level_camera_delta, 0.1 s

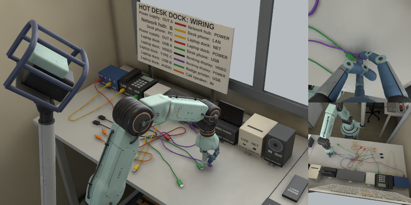R 139 1147 1180, 0 100 0, 66 -1 -75, 19, tips 0 29 102, 10 5 147, -11 7 145. Base. Camera 1179, -4 58 81, 100 7 0

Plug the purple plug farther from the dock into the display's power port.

R485502487500512500485t500500499i491499496m509499496 B500500500
